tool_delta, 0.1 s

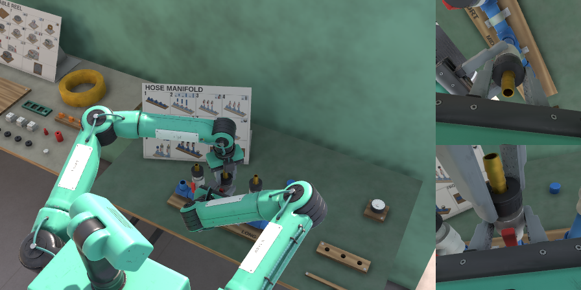R -32 1281 1061, 45 34 82, 88 0 -48, 41. L -31 1238 1062, 0 100 1, 93 0 36, 41. Base. Camera 1443, -3 71 70, 100 5 0

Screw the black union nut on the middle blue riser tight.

R499500500500500499490 L499500500500499553494 B500500500
